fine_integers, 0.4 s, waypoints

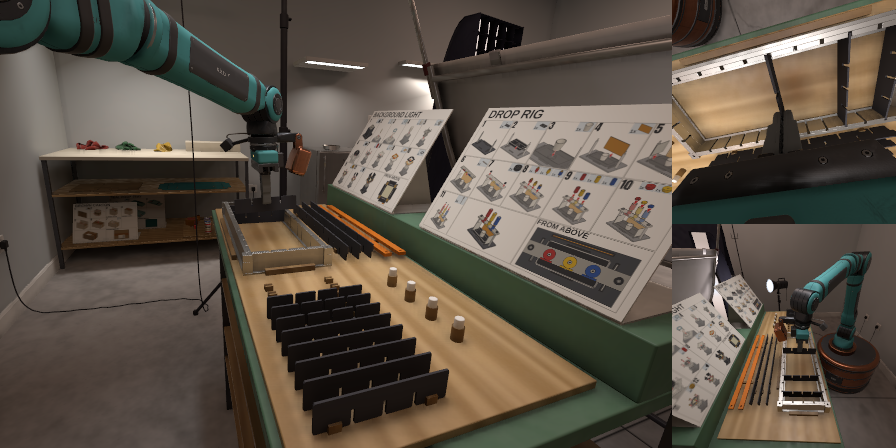R 632 470 108, 4 -1 -100, 18 98 0, 2. Camera 314 -360 299, 52 81 -27, 85 -53 5
63242,46980,10834,2726,30838,-114,203

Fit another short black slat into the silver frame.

63920,50318,9412,2729,30793,-25,0
